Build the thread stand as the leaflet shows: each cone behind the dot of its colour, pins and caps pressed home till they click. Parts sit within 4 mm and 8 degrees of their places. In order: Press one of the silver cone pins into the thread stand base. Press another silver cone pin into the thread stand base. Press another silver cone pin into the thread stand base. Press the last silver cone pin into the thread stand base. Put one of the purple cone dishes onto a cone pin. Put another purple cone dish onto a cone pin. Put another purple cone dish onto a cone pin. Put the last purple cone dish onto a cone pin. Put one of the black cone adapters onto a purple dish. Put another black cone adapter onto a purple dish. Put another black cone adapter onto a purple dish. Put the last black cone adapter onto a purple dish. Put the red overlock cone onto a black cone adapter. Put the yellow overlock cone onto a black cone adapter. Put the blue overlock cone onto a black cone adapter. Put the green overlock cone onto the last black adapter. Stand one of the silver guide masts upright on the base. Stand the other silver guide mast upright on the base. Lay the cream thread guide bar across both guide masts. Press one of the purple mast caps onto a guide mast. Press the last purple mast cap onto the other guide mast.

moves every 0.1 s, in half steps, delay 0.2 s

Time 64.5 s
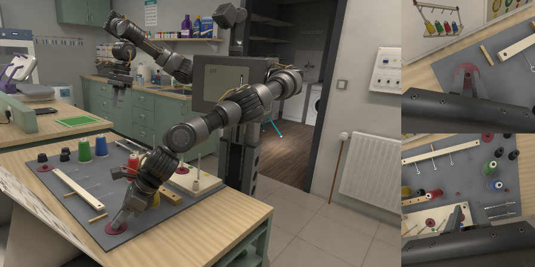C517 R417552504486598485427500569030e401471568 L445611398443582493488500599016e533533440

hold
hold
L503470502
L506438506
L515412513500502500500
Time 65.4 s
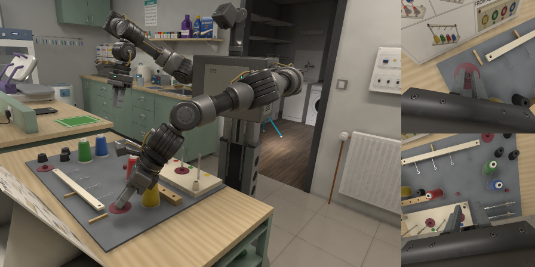C517 R417552504486598485427500569030e401471568 L449593402443582493489501599016e544517432

L523472520
L540460539500504500500
L561452558500506500500
L577452571502508501500
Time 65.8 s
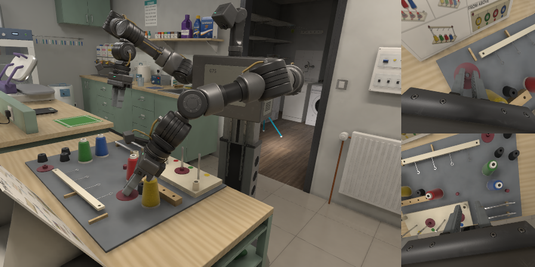C517 R416553504486598485427500569030e401471568 L454587407443582494491501600016e552511428

L583460577503508499500e585452480
L585472581501508498500
L585480581501508498500
L588486585501508498500
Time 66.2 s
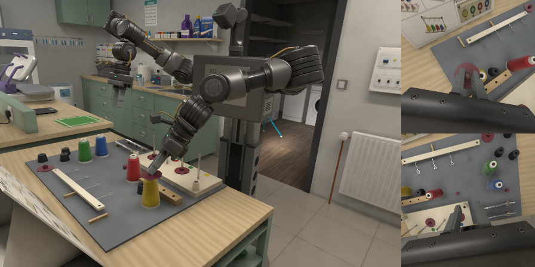C517 R417552504486598485427500569030e401471568 L471578422442582497496501600016e570501424

L589490583503508499500
L589496583503508499500e566484497
L587500582501508498500
L579504575501508498500
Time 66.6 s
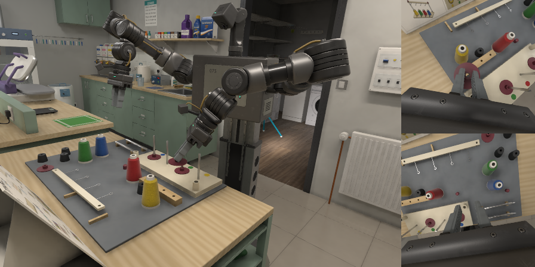C517 R417552504486598485427500569030e401471568 L488576438442582500501501600016e585498422

L566506565501508498500
L546506545
L527504525
L512502511
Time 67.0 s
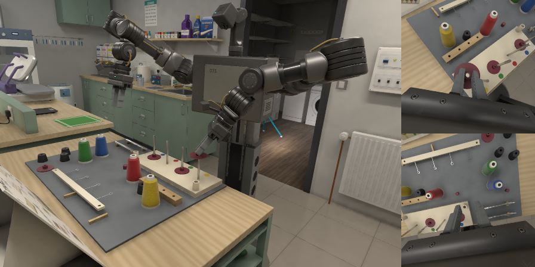C517 R417552504486598485427500569030e401471568 L502577451443582503505501600016e593497422

hold
hold
hold
L496502519
L492502534e469492501
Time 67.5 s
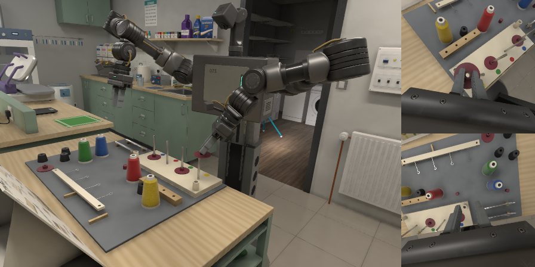C517 R417552504486598485427500569030e401471568 L504577453443582503506500600016e594497422

L489502547e457488503
L490502545e459488504
L492506534e467494502
L495510520e477502500
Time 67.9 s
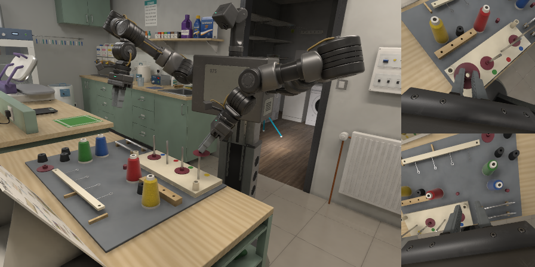C517 R417552504486598485427500569030e401471568 L502577460443582503506500600016e586496423

L500512509e490510497
L501514503e495512497
L500516500e498514496
L500522500e499520495
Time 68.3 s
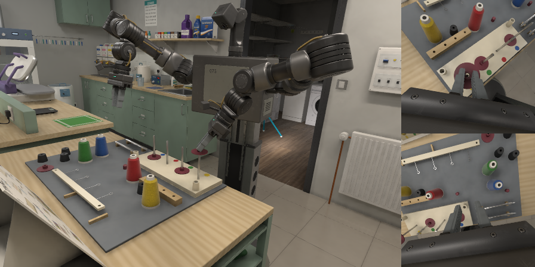C517 R417552504486598485427500569030e401471568 L501579464443582503506500600016e582497423

L500540500e496540491
L500562500e495562488
L500576500e497572489
L500580500e496582491
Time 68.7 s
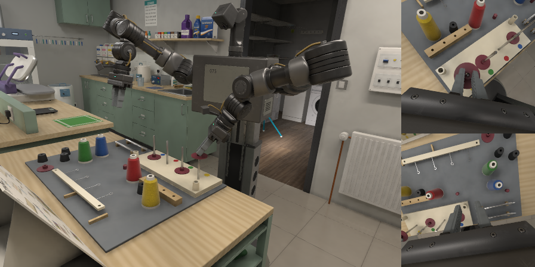C517 R417552504486598485427500569030e401471568 L501586464443582503506500600016e581505421

L500572500e501574494
L500560500e505564496
L502542501e504542500
L500524500e503524499
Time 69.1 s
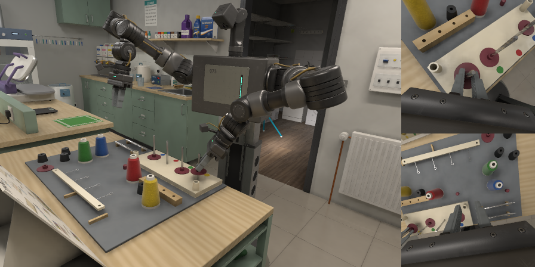C517 R417552504486598485427500569030e401471568 L501602464443582503506500600016e581520420

L500510500e503512499
Le501506503
hold
hold
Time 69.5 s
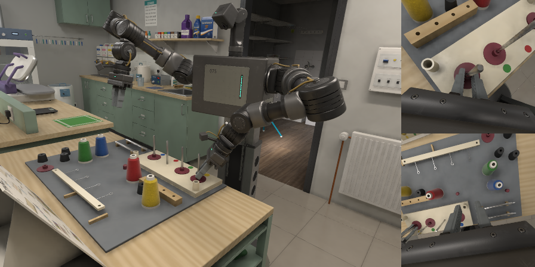C517 R417552504486598485427500569030e401471568 L501606464443582503506500600016e582523420

L500502500500500500515
L500502500500500500514
hold
hold
R489508496499504502512 L499484502
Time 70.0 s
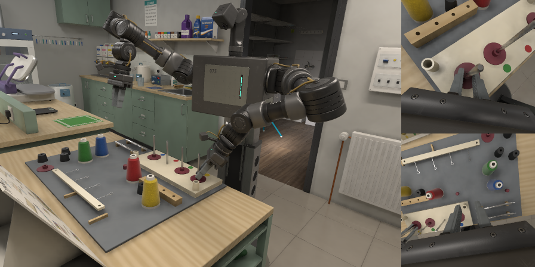C517 R417552504486598485427500569030e401471568 L501606463443582503506500600030e582523420

R465522489498508503500 L501454503
R441538482495512504500e488524493 L500424500e495420504
R422552476494516506500 L497402501e498394508
R414558474494520506500 L499394502
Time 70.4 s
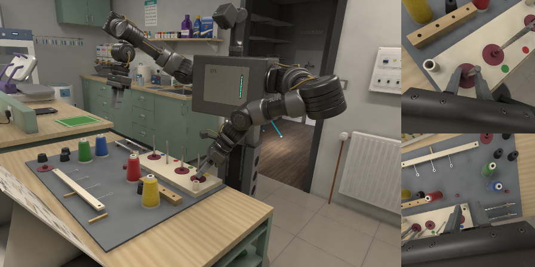C517 R412555502484598485430500571039e400474567 L501600464443582503506500600030e581515420

R410560472493520508500 L503396499
R410558472493520508500 L514410487500496496500
R412558473495520509500 L530424471500490493500
R412558473495520509500e482556476 L550436453500482488500e556422523
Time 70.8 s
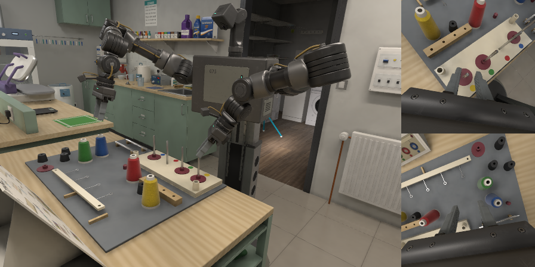C517 R395567497478596483440500580042e396483563 L501580463443582503505500600030e584495423

R410558472495520509500e484558475 L567444439500476484500e568430525
R410558472495520509500e487564474 L576450431502474480500e576442528
R409560473494520510500e491564472 L581456427503472479500e581456528
R412558473494520510500 L582462425505470480500e575466527
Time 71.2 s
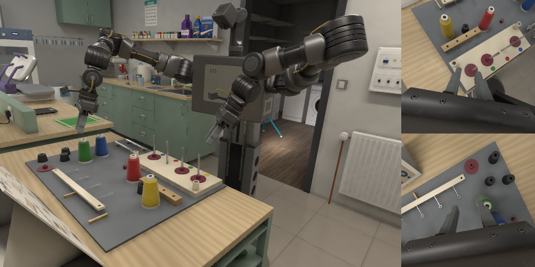C517 R377579491471595484452500587042e393494558 L512567453450587496492501600030e598481428

R410558472495520509500 L585466424505470480500
R416554473495518509500e502562460 L588466423506470478500
R430548478498516508500e505560466 L588470423506470478500
R448534486498512508500 L581472431506472481500
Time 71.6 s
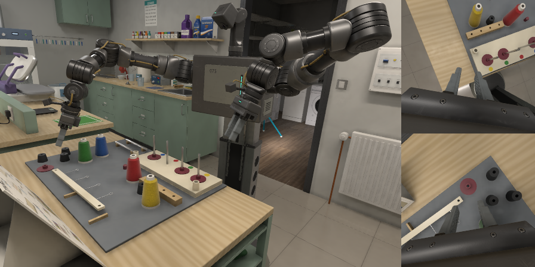C517 R358591486464592486464500593042e393506550 L529559438464593490472500596030e613475433

R467520490497508505500 L570478441507476483500
R482508495 L554484455505482487500
R495502497 L534490469503488490500
L518496485501494494500
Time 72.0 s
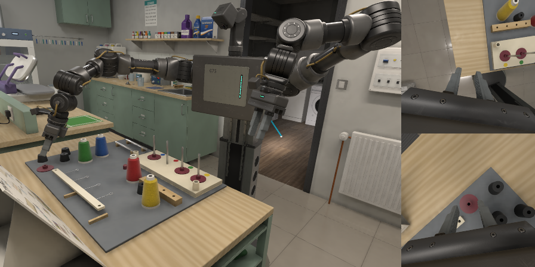C517 R349597483460591488472500596042e395512545 L545553425478597490454499589030e621474436

L506500494
hold
hold
hold
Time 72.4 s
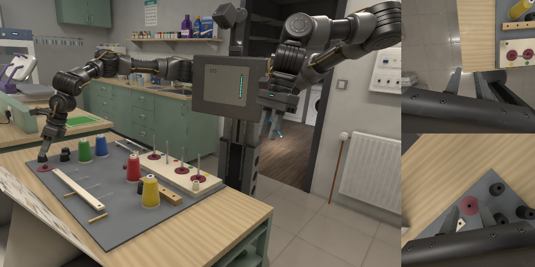C517 R349598483459591488472500596042e395512545 L548552422482598490451500587030e621474437

R499526497
R499550497
R499562497
R499552497
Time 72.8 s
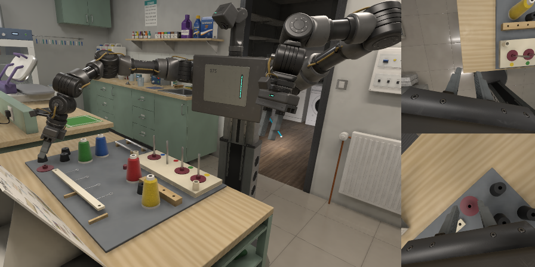C517 R349603482460591488472500596042e395515544 L548552422482598490451500587030e621474437

R500540500
R502524501
hold
hold
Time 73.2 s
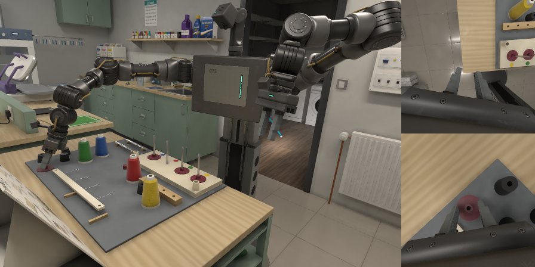C517 R348611482459591488472500596042e396521542 L548552422482598490451500587030e621474437

R500500500
R500500500500500500460
R500500500500500500460
R502500501500500500460
R502500501500500500469
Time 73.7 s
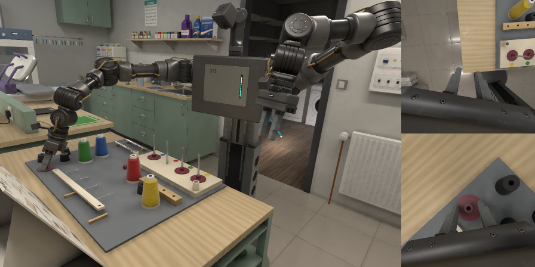C517 R348611482459591488472500596030e396521542 L548552422482598490451500587030e621474436

hold
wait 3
R504482500
R516462500
R544450500500498500500
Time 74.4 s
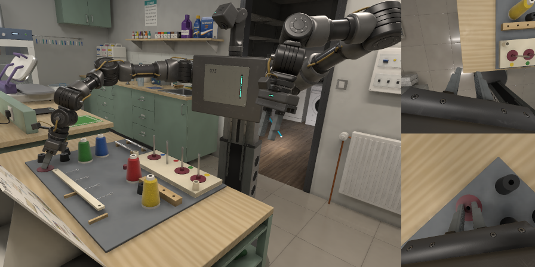C517 R349611482459591488472500596017e395521542 L548552422482598490451500587030e621474437

R571450501500496500500
R592456500500496500500e498458512
R601460500501496498500
R606466501503496499500
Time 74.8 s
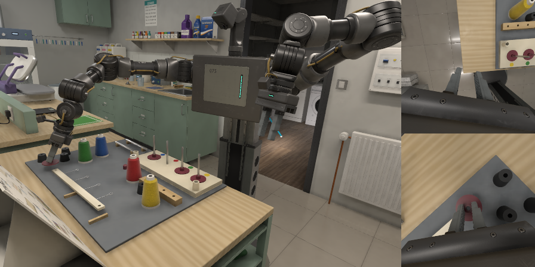C517 R359602482459590487470501595017e394513546 L548552422482598490451500587030e621474437

R607468499501496498500
R609472498501496498500e515468478
R608474500501496498500e524454466
R611474499502496501500e533450454
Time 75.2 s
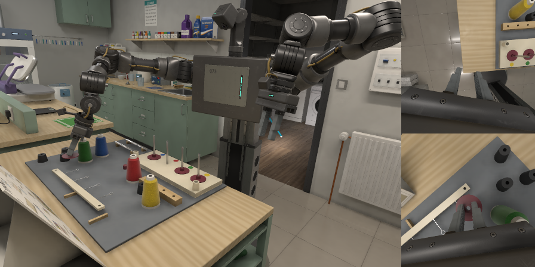C517 R380595482460590485467501594017e395506545 L548552422482598490451500587030e621474437

R611474499502496501500e541444448
R611476499501496498500e548446444
R609478498501496498500e557442440
R610480501501496498500e560454440
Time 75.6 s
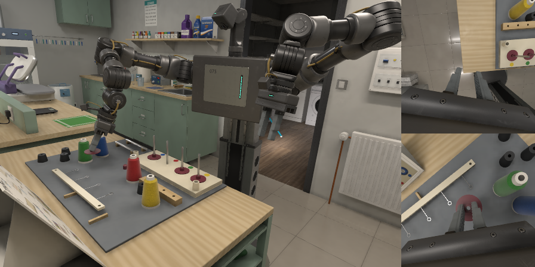C517 R403589482460590484464500593017e403495535 L548552422482598490451500587030e621474437

R610478501500496500500e571450437
R610480501503496499500e579450439
R609480498503494499500e582458441
R611480499e589458445
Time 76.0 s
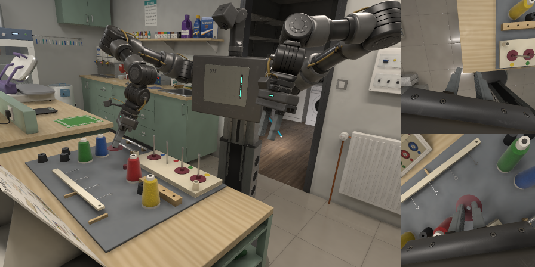C517 R425585482461590483461501592017e417485522 L548552422482598490451500587030e621474437

R610480501500496500500e599452448
R608482500500496500500e600460454
R607482499500494500500e592474460
R595484499e578482468
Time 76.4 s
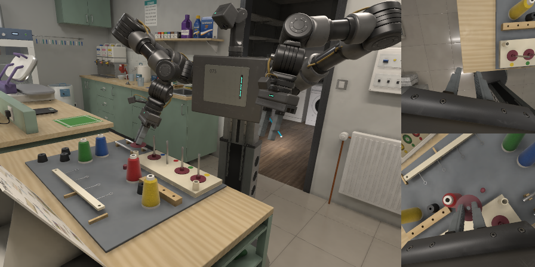C517 R448581481461590482458500591017e437477511 L548552422482598490451500587030e621474437

R578488501501496498500e564486477
R550492501
R530496501
R512498500
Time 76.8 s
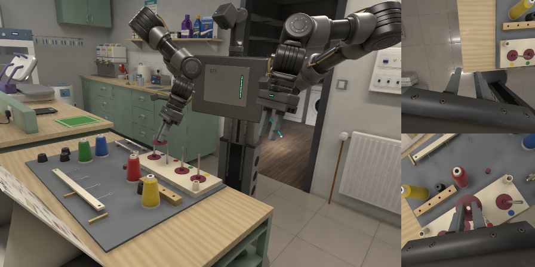C517 R466578481462590481455500589017e451473506 L548552422482598490451500587030e621474436

hold
hold
hold
R500500521
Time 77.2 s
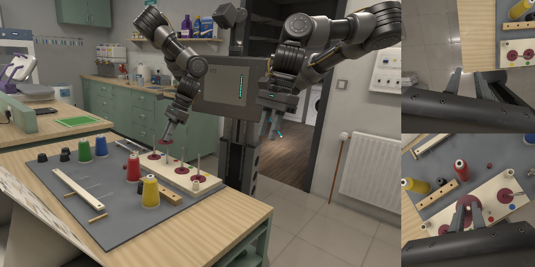C517 R468578481462591481455500589017e452473506 L548552422482598490451500587030e621474436

R500502539
R500502548e512484507
R500502548e517482507
R501504542
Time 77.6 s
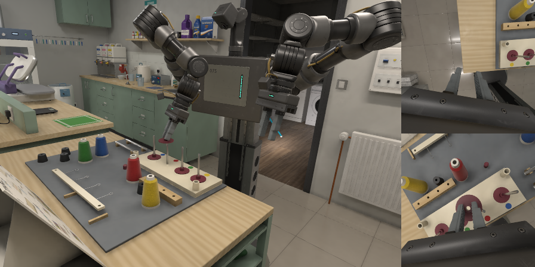C517 R468578487462591481455500589017e453472506 L548552422482598490451500587030e621474436

R500506532
R499512518
R499514506
R500516500
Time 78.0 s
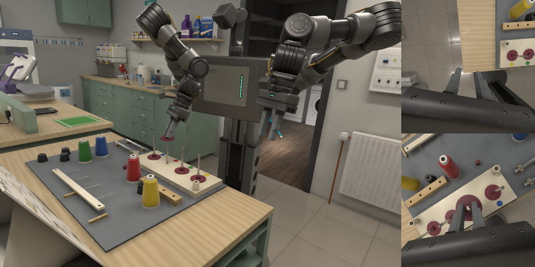C517 R469579494462591481455500589017e455471506 L548552422482598490451500587030e621474437

R501520498
R500538500
R499558502
R500574500
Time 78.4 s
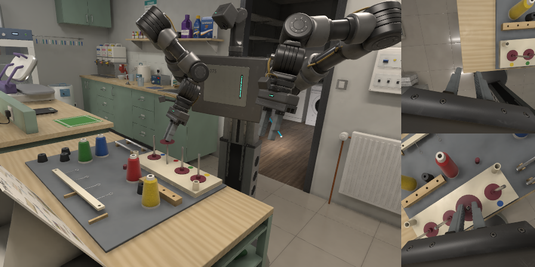C517 R469584494462591481455500589017e455476503 L548552422482598490451500587030e621474437

R500582500
R500576500
R500566500e511562476
R500544500
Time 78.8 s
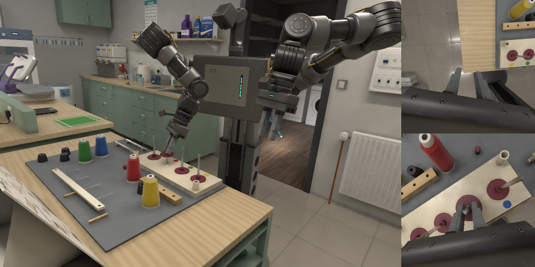C517 R468600494462591482455500589017e457492496 L548552422482598490451500587030e621474437

R501526503
R499512502
hold
hold
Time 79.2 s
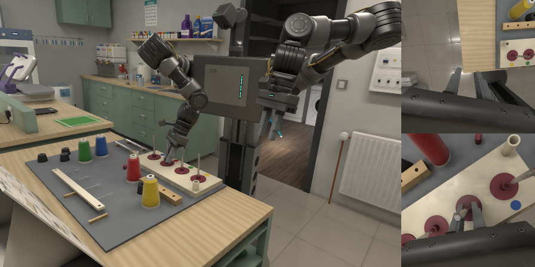C517 R468606494462591481455500589017e458498494 L548552422482598490451500587030e621474437

R500502500500500500514
R500502500500500500513
hold
hold
hold
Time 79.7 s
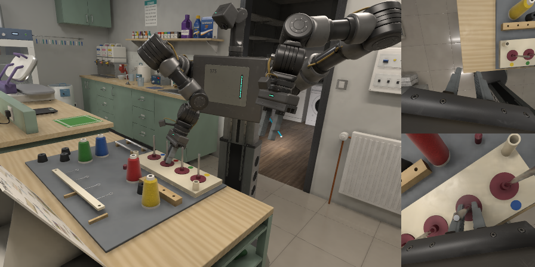C517 R469607494462591481455500589026e458498494 L548552422482598490451500587030e621474437

hold
R500482500
R498450499
R498418499
